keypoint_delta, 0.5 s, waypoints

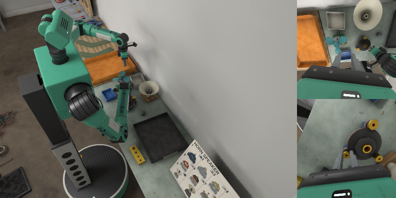R -167 1311 1099, 0 100 0, 24 0 97, 22. L -180 1062 1315, 0 100 1, 22 1 -98, 31. Base. Camera 2183, 0 75 67, 100 0 0

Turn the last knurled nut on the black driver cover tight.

R500497500494500527502500474 L500500500500500500500500500 B500500500
